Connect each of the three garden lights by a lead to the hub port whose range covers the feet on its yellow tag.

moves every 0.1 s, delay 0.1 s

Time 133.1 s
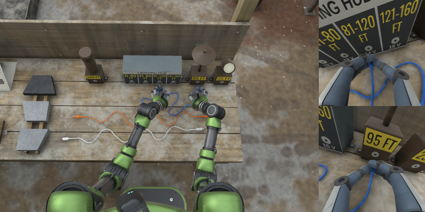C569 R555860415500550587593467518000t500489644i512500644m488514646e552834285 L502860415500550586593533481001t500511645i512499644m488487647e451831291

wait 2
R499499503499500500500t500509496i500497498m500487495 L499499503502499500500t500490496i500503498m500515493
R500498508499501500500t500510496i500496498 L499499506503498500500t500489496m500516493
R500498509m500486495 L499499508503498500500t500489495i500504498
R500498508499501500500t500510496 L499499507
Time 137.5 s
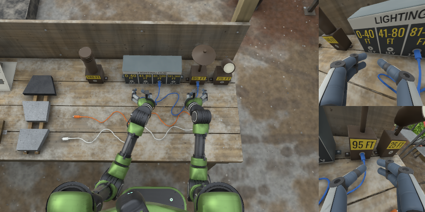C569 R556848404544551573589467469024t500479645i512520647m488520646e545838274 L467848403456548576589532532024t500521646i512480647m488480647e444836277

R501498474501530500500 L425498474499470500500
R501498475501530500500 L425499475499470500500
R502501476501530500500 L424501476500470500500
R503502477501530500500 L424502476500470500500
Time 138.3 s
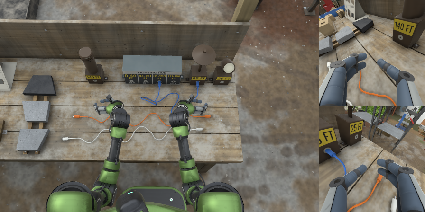C569 R559849387582550528548467418024t500479645i512520647m488520646e540837276 L415849386419550529549532581024t500521646i512480647m488480647e438838273

R507515486501521500500 L444515484500476501500
R507516490500518500500 L454518487500480501500
R507516493500513500500 L468519491500485500500
R506515496500509500500 L479516495500489500500
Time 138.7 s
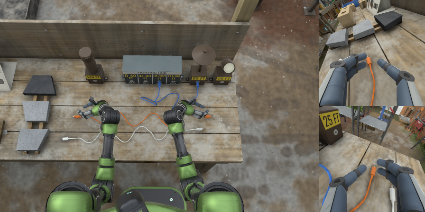C569 R561855382586550507526468409024t500479645i512520647m488520646e539836280 L396855380413550506525532591024t500521646i512480647m488480647e436837276

R504511497500505500500 L490510498
R502505499
L500501499
hold
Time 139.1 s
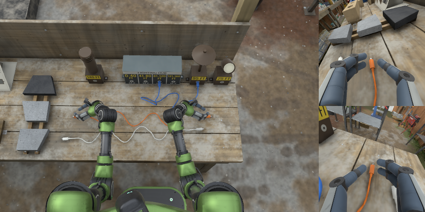C569 R562858381587550501520467408024t500479645i512520647m488520646e539836281 L392858379413550499518532593024t500521646i512480647m488480647e435837277

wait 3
L501499499
R501499499
L501499499
hold
hold
R504507497t500504500i500496500m500496500 L497507497t500495500i500504500m500504500
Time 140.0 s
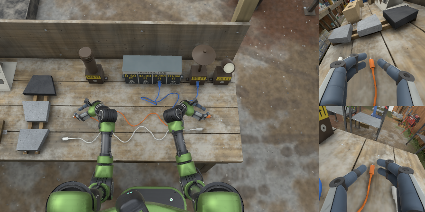C569 R562858381587550501520467408024t500479645i512520647m488520646e539836281 L392858379413550499518532593024t500521646i512480647m488480647e436837277

R507514495 L494514495499499500500t500496499i500503499m500503499
R508519494t500502500i500499500m500499500 L493519494t500486494i500511496m500511496
R507519495t500507498i500495499m500495499 L494518495t500497499i500502499m500503499
R505517496t500501500i500499500m500498500 L496516497t500489496i500508498m500508498
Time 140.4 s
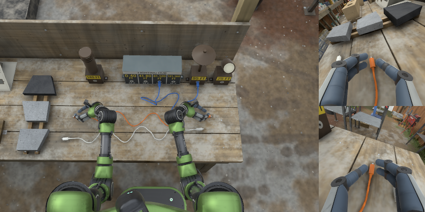C569 R564863380587550501520467408018t500482645i512517647m488517646e540836279 L391863378413550498517533593010t500513643i512486645m488486645e435837276

R503514497t500506498i500495499m500496499 L497514498t500505503i500497502m500498502
R502511498501500500500t500498501i500500501m500501501 L499510499t500498500i500502500m500502500
R501508499m500501501 L499508499t500507503i500496502m500496502
L500504499t500505502
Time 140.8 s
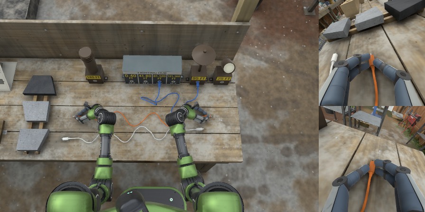C569 R565868380587550502520468408012t500486645i512514646m488515646e540836278 L390868377413550498517533593008t500512644i512487645m488487645e435837276

Ri500501500 Lt500506502
hold
Lt500504502
Rt500498501 Lt500505502
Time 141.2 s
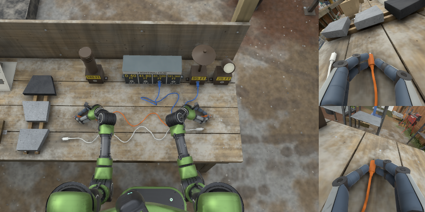C569 R565868380587550502520468407014t500485645i512515647m488516647e540836278 L390868377413550498517533593013t500515645i512485646m488485647e435837275

Rt500502501i500495500m500495500 Lt500499501i500504500m500504500
Rt500503501m500494500 L500501499500501500500t500497501i500505500m500505500
R500501499499499500500t500504501i500494500 Lt500496500
Rt500501500i500494500m500498499 L500501499500501500500t500501500i500505500m500500499
Ri500494500 Li500505500
